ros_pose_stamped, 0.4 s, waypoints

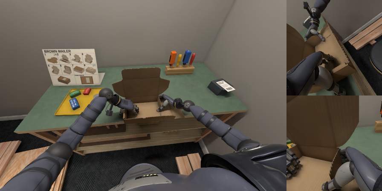R 516 -211 900, 13 77 -62, 99 -5 15, 95, tips 19 -8 123, 20 98 126, 4 107 126, -13 108 121, -24 94 106. L 474 4 899, 0 5 -100, 9 99 5, 96, tips 15 9 124, 21 -104 125, 4 -107 124, -13 -99 122, -28 -101 104. Base. Head -13 49. Camera 120 -16 1475, 65 -15 -75, -23 -97 0
right_pose: {position: {x: 0.5161, y: -0.2106, z: 0.8998}, orientation: {x: -0.629, y: -0.644, z: -0.358, w: 0.248}}
right_gripper: {position: 0.0953}
right_thumb: {thumb_x: 0.0193, thumb_y: -0.0079, thumb_z: 0.1232}
right_index: {index_x: 0.0203, index_y: 0.0981, index_z: 0.1258}
right_middle: {middle_x: 0.0038, middle_y: 0.1066, middle_z: 0.1255}
right_ring: {ring_x: -0.0126, ring_y: 0.1076, ring_z: 0.1212}
right_little: {little_x: -0.0237, little_y: 0.0942, little_z: 0.1058}
left_pose: {position: {x: 0.4737, y: 0.0037, z: 0.8987}, orientation: {x: 0.045, y: 0.999, z: 0.025, w: 0.001}}
left_gripper: {position: 0.0960}
left_thumb: {thumb_x: 0.0148, thumb_y: 0.0090, thumb_z: 0.1239}
left_index: {index_x: 0.0208, index_y: -0.1040, index_z: 0.1248}
left_middle: {middle_x: 0.0038, middle_y: -0.1069, middle_z: 0.1238}
left_ring: {ring_x: -0.0125, ring_y: -0.0992, ring_z: 0.1219}
left_little: {little_x: -0.0279, little_y: -0.1015, little_z: 0.1039}
base: {forward: 0.0000, left: 0.0000, turn_left: 0.000}
head: {pan: -0.233, tilt: 0.849}

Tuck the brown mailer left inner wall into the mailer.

right_pose: {position: {x: 0.5160, y: -0.2096, z: 0.8825}, orientation: {x: -0.635, y: -0.640, z: -0.347, w: 0.257}}
right_gripper: {position: 0.0925}
right_thumb: {thumb_x: 0.0103, thumb_y: -0.0067, thumb_z: 0.1229}
right_index: {index_x: 0.0213, index_y: 0.0951, index_z: 0.1268}
right_middle: {middle_x: 0.0039, middle_y: 0.1063, middle_z: 0.1259}
right_ring: {ring_x: -0.0195, ring_y: 0.1015, ring_z: 0.1232}
right_little: {little_x: -0.0286, little_y: 0.0922, little_z: 0.1068}
left_pose: {position: {x: 0.4750, y: 0.0040, z: 0.8870}, orientation: {x: 0.044, y: 0.998, z: 0.043, w: -0.002}}
left_gripper: {position: 0.0855}
left_thumb: {thumb_x: 0.0147, thumb_y: -0.0005, thumb_z: 0.1258}
left_index: {index_x: 0.0212, index_y: -0.1010, index_z: 0.1252}
left_middle: {middle_x: 0.0039, middle_y: -0.1016, middle_z: 0.1254}
left_ring: {ring_x: -0.0125, ring_y: -0.0982, ring_z: 0.1219}
left_little: {little_x: -0.0277, little_y: -0.0989, little_z: 0.1057}
base: {forward: 0.0000, left: 0.0000, turn_left: -0.001}
head: {pan: -0.232, tilt: 0.849}
